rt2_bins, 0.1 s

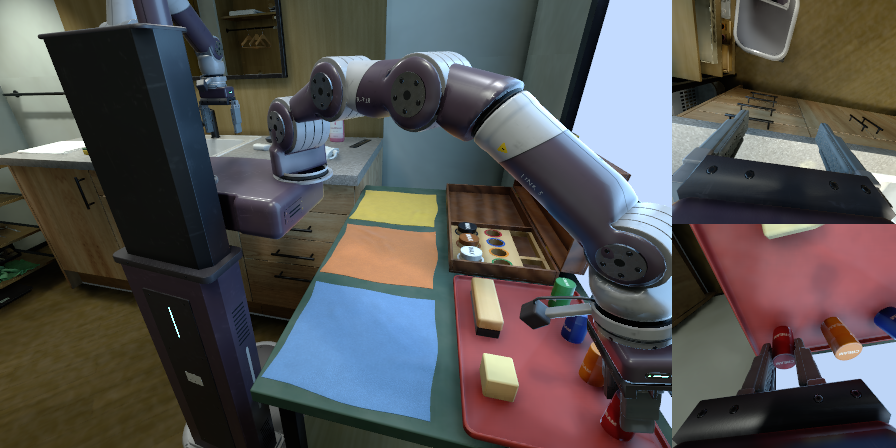R -194 -732 52, 3 -27 -96, 100 10 0, 30. L 306 214 256, -1 1 -100, -10 100 1, 94. Base. Camera -540 -509 431, 82 34 -45, 36 -93 -4

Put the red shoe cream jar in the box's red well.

0 128 128 132 128 128 128 186 128 128 128 128 128 128 0 128 128 128
